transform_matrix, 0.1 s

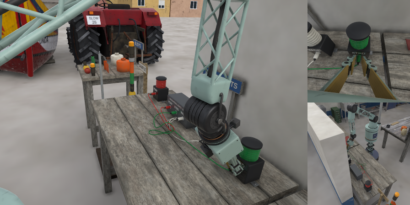R 198 -749 67, 11 -58 -81, -99 1 -14, 26. Camera -251 -225 599, 83 -36 -42, -39 -92 3
matrix: -0.087 -0.990 0.110 0.198 -0.816 0.007 -0.578 -0.749 0.571 -0.140 -0.809 0.067; gripper: 0.026

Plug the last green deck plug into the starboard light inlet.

matrix: -0.087 -0.990 0.110 0.197 -0.817 0.008 -0.577 -0.748 0.571 -0.140 -0.809 0.072
